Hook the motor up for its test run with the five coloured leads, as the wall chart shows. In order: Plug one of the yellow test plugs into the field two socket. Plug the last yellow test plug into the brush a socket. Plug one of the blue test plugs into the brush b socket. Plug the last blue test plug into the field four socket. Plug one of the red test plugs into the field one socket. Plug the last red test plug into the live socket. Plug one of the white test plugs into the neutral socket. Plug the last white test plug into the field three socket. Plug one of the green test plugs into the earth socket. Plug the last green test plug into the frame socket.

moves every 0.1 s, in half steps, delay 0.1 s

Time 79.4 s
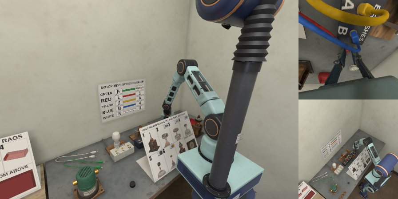C520 R545662509513593533407500536015e554522442

hold
hold
hold
hold
R498470500
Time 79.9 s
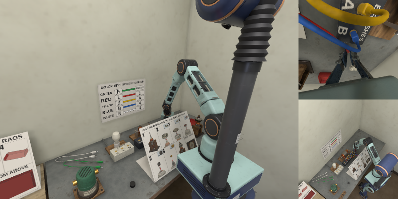C520 R545662509513593533407500536011e554522442

R496438501
R498414498496504501500
R501406494493508503500
R499400490492510503500
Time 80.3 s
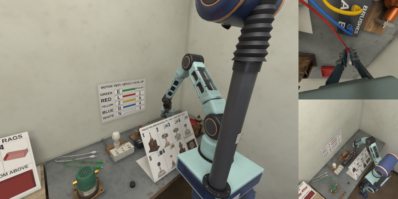C520 R545645509513594531408499538011e563512436

R496402483489512504500
R495398479487512506500
R494392475487512508500
R490392470487514508500
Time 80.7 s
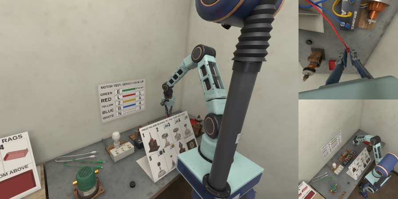C520 R544622504511597523411499546011e572503426

R484394469486512510500
R482400469484510512500
R481404465484510512500
R470408457484510516500
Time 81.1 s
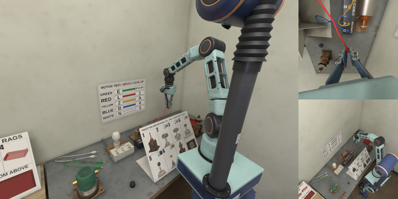C520 R540600497504599513416497554011e576496417

R457416449483510518500
R450428444483508518500
R440438437481508519500
R431454429481510521500
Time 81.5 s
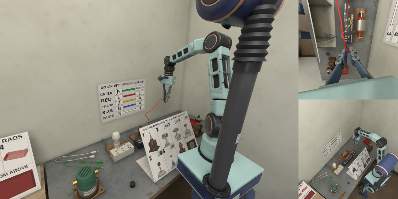C520 R531584486493600503420493559011e576493411

R426472429481510521500
R419488430481508521500
R417500433481508521500
R416512435481510521500
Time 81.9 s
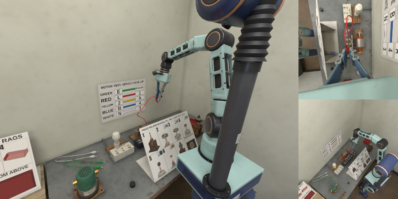C520 R513579469476596489426489567011e575491405

R418524436483510520500
R422534440485508518500
R424542442485508518500
R427550449485508518500
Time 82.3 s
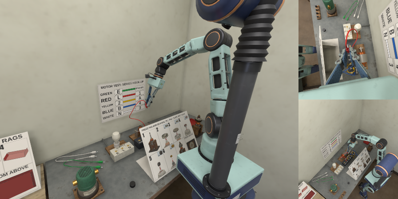C520 R495586455462590479432488573011e574491407

R424558453487508518500
R425564459488508516500
R429570463486508514500
R432576466486508514500
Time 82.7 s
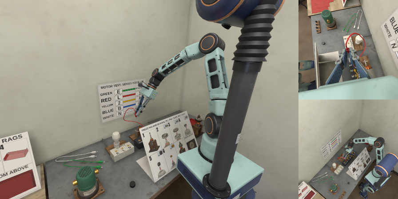C520 R479600446451582472438489578011e571497417

R434582466486510514500
R438584471484512514500
R445590474482512514500
R458594480482512512500
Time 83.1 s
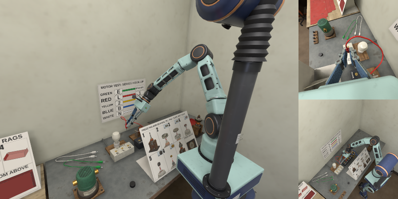C520 R465618439441573466445494583011e568510435

R470596484483514508500
R485588492487510504500
R494580497493506503500
R500562500
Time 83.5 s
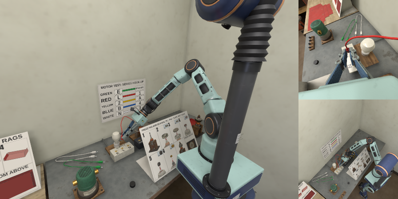C520 R461638436435567463451500587011e567529449

R502544498
R502524500
R500508500
hold
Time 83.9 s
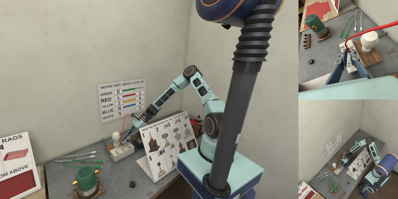C520 R461644436435567464451500587011e567534452

hold
hold
hold
R500504500
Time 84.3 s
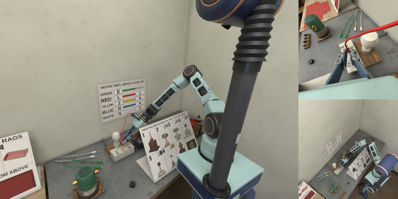C520 R461644436435567464451500587011e567534452

R500510500
R500510500
R500508500
R500508500
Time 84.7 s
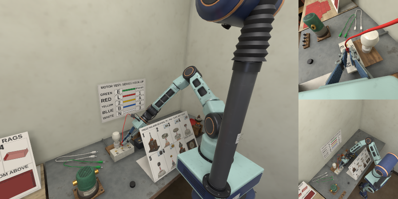C520 R461646436435567464451500587011e567536453

R500510500
R500510500
R500510500
R500510500
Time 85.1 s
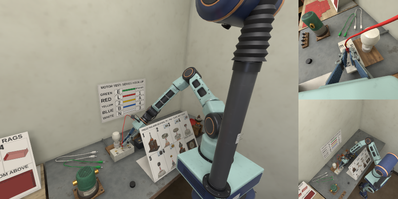C520 R461648436435567464451500587011e567538454

R500510500
R500512500
R502512500
R502512500
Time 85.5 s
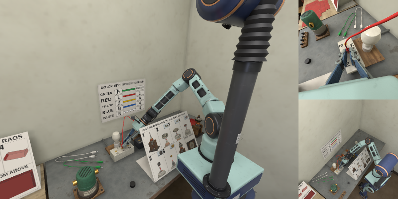C520 R461649436435566464451500587011e567539455

R502514502
R502518502
R500520502
R500500502500500498500
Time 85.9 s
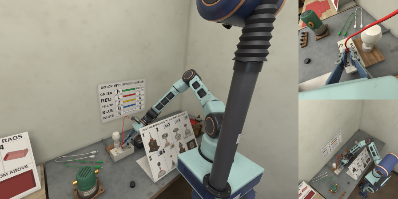C520 R461650436434566463451500587011e567541455

hold
hold
hold
hold
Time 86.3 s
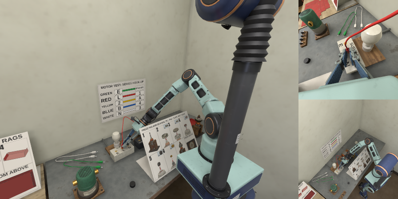C520 R461651436435567463451500587011e566540455

hold
R502498502500502500500
R500502500503502496500
R500508502503500494500
R500514502503500492500
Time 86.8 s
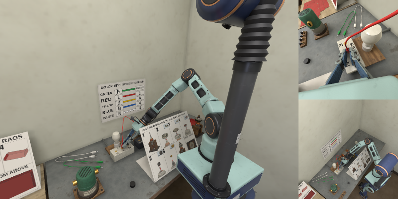C520 R461651436436568464451500587011e565539454

R498518502503500490500
R498514500503502490500
R498514500503502490500
hold
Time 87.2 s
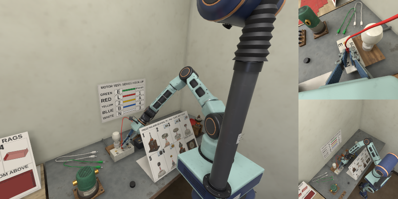C520 R460651436440572466452501588011e560535451

R500516502
R500516502503500496500
hold
hold
R500504500500500498500
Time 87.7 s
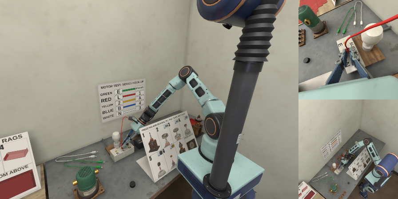C520 R460651436440572466451501587011e560535451

R500506500501500496518
hold
hold
hold
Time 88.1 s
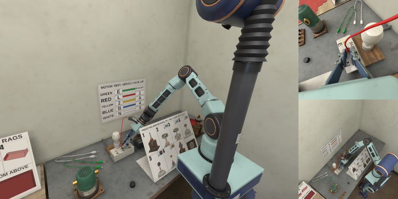C520 R460651436441573466451502587023e559534451

hold
hold
R504496501
R519474511
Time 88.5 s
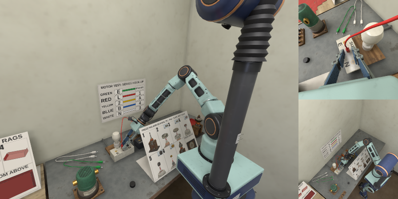C520 R460651436441573466451502587029e559534451

R536446519
R538426520
R528416514500498500500
R515408510502494500500
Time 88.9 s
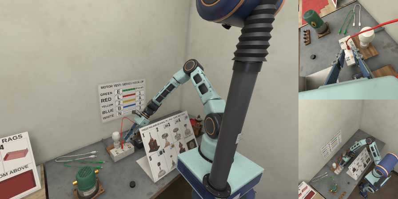C520 R468636440441573466451501587029e567521444

R503406507505492497500
R495410505510492487500
R492420503515490478500
R493436505518492474500
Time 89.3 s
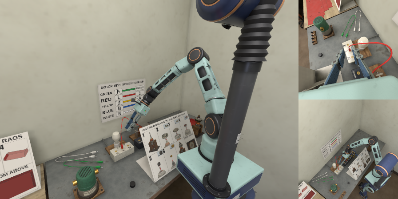C520 R468616441450581469446499584029e563506429

R497450510518494472500
R498460512518496470500
R498466512519496468500
R498472512518496470500
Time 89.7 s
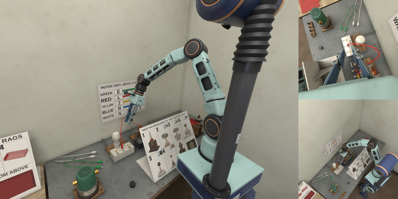C520 R467607443470593480443499582029e553500416

R496474516520496471500
R494478515520494471500
R491482517520494471500
R493484517522496471500
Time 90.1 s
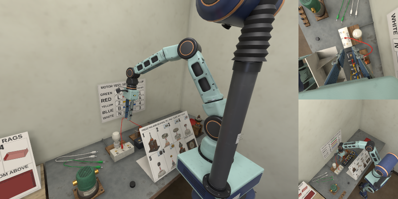C520 R466602446489599492440500580029e546500412

R494484515522496473500
R492486513520496475500
R494490513515496478500
R495494507510498487500
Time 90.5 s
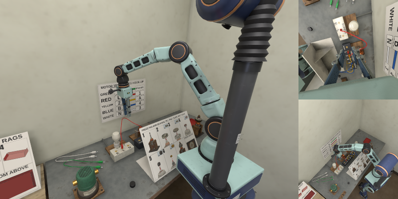C520 R465598450509599507438500578029e536503409

hold
hold
hold
hold
B499502500
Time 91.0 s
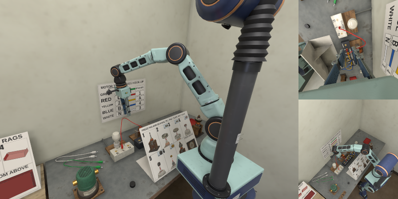C520 R465598450513599510437500578029e533505408

B499506500
R500500500 B498511500
B496516500
B495520500
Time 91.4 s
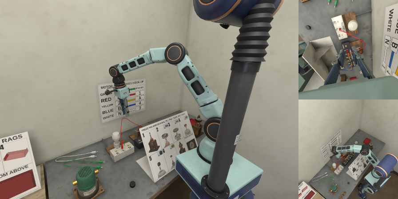C520 R462598448512599510437500578029e531505407

B495524500
B494527500
B493530500
B493532500
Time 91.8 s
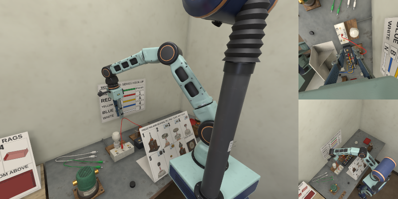C520 R452598440512599510437500578029e520505398

B493535499
B492536499
B492536500
B492537500
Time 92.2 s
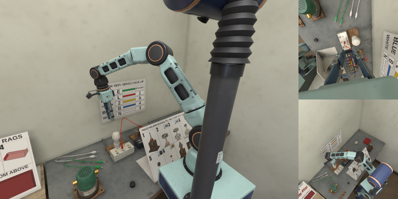C520 R439598430513599510437500578029e508505388

B492537500
B492535500
B492533500
B493531500
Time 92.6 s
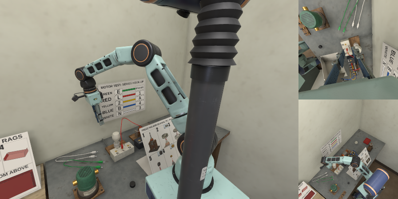C520 R427598420513599510437500578029e495505377

B494530499
B494527499
B495523500
B496519500
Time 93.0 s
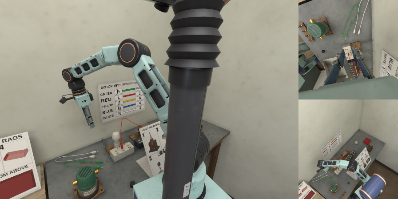C520 R417598412513599510438500578029e486505370

B497515500
B497510500
B498505500
hold
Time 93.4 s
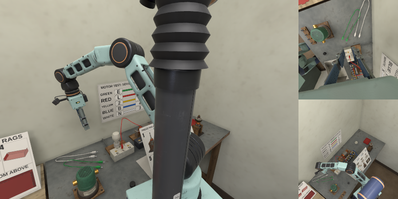C520 R414598409513599510438500578029e482505366

hold
hold
hold
R486524512505498493500
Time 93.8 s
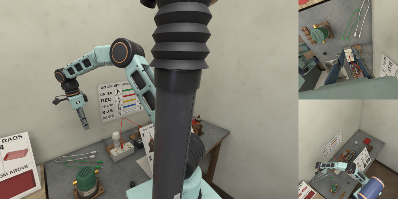C520 R414598409513599510438500578029e482505367

R470550526512496486500
R459572534515494480500
R456578540517492480500
R456582538517492482500
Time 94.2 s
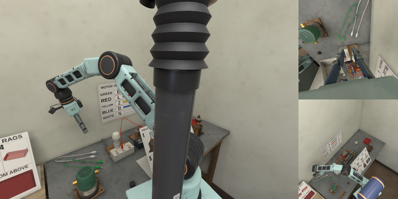C520 R406611416525595521434501575029e466520369

R459586534519492481500
R460588526521492481500
R461588519521492481500
R471588516518492484500
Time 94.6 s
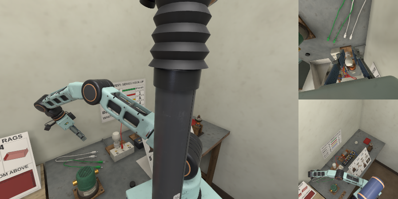C520 R397630422538586535431501572029e449545368

R482582514516494488500
R492570513511496494500
R499558510
R501530506502498500500
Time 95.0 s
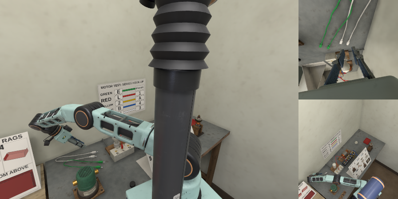C520 R395645424542581542429501570029e444561365

R500510502
hold
R500500500
R504502503500502500504
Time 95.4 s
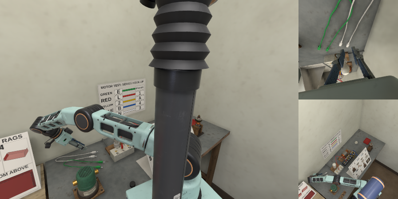C520 R395647425541580543428500570029e444563365

R514512514498506502500
R527524526497512504500
R534536529497512504500
R532542527498508502500
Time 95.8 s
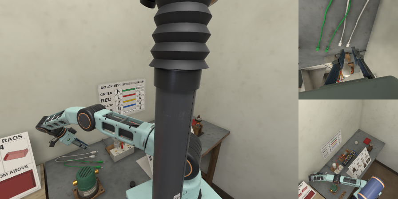C520 R399651429543581539433500574029e445564368

R523546522
R516546518500502500500
R510538512
R507528507
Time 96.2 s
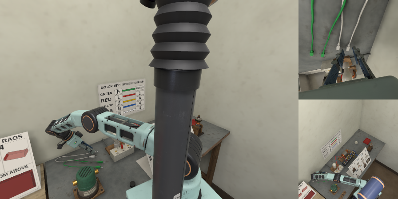C520 R404662433544582537435500576033e447571372

R503514505
hold
hold
hold
R500500498500500500467
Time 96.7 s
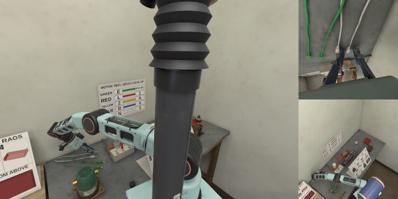C520 R404663434544582537435500576033e447572373

hold
R500500500
hold
hold
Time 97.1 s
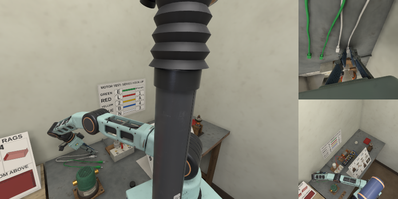C520 R404663434544582537435500576011e447571373

hold
hold
hold
R500474500
R500446500500500502500
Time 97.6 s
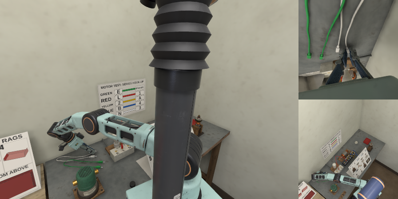C520 R404663434544582537435500576011e447571372

R500422498499498506500
R501416494498498512500
R494410489499496520500
R486410482498494526500
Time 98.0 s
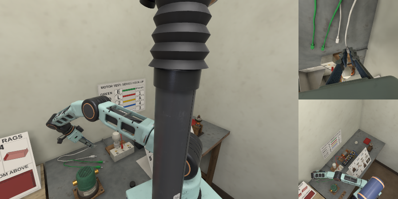C520 R404648433539584538434497575011e449553372

R475414474498492528500
R466422471498494528500
R456430469498494526500
R452434469499494524500
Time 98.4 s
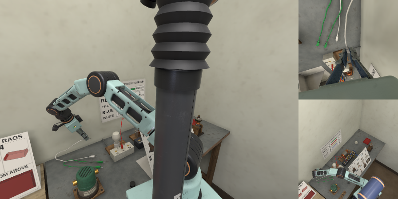C520 R398628427516591539432481571011e461525368

R450432468499494520500
R450428468499494520500
R450428468499496520500
R455430473499496520500
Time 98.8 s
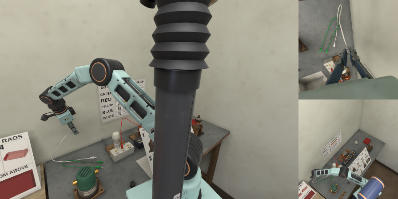C520 R387612420499592539433471568011e466517364

R457426478499494520500
R460422480499494520500
R464420483499494520500
R468420485499494520500
